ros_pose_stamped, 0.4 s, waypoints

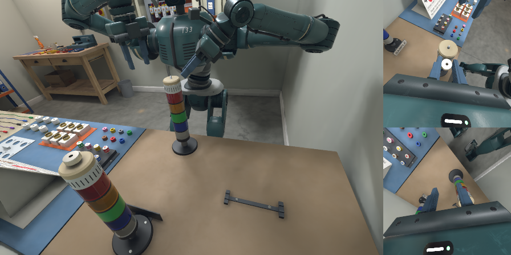R 391 -4 352, -1 1 -100, -89 46 1, 44. L 374 153 319, 22 -71 -67, -95 -30 0, 25. Base. Camera 857 391 500, -71 -37 -60, -37 92 -13
right_pose: {position: {x: 0.3914, y: -0.0037, z: 0.3523}, orientation: {x: 0.521, y: -0.854, z: -0.006, w: 0.002}}
right_gripper: {position: 0.0443}
left_pose: {position: {x: 0.3737, y: 0.1529, z: 0.3191}, orientation: {x: 0.736, y: -0.541, z: 0.327, w: 0.241}}
left_gripper: {position: 0.0250}
base: {forward: 0.0000, left: 0.0000, turn_left: 0.000}

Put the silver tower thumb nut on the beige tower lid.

right_pose: {position: {x: 0.3911, y: -0.0037, z: 0.3517}, orientation: {x: 0.521, y: -0.854, z: -0.007, w: 0.000}}
left_pose: {position: {x: 0.3759, y: 0.1473, z: 0.3391}, orientation: {x: 0.737, y: -0.540, z: 0.328, w: 0.240}}
left_gripper: {position: 0.0202}
base: {forward: -0.0006, left: 0.0000, turn_left: 0.000}
